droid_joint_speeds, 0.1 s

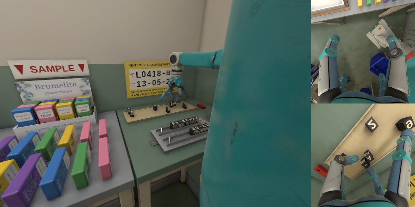R joints 9 72 -1 70 71 -91 19, 349 -685 57, 0 1 -100, 82 -58 -1, 32, tips 0 -22 123, 94 0 110, 0 23 123, -90 0 114. L joints 89 55 -49 111 -71 110 -10, 378 179 345, 0 0 -100, 0 -100 0, 126, tips 0 73 123, 73 0 123, 0 -73 123, -73 0 123. Torso joints 502. Base. Head -60 22. Camera 123 -80 284, 47 -80 -37, -86 -51 0

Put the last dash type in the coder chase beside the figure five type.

[0.25, -0.02, -0.10, -0.34, -0.06, -0.01, -0.21, 0.75, 0.000, 0.000, 0.000, 0.000, 0.000, 0.000, 0.000, 0.000, 0.000, 0.000, 0.000, 0.000, 0.00, 0.00, 0.00, 0.00, 0.00, 0.00, 0.00, 0.00, 0.000, 0.000, 0.000, 0.000, 0.000, 0.000, 0.000, 0.000, 0.000, 0.000, 0.000, 0.000, 0.000, 0.000, 0.000, 0.00, 0.00, 0.00]
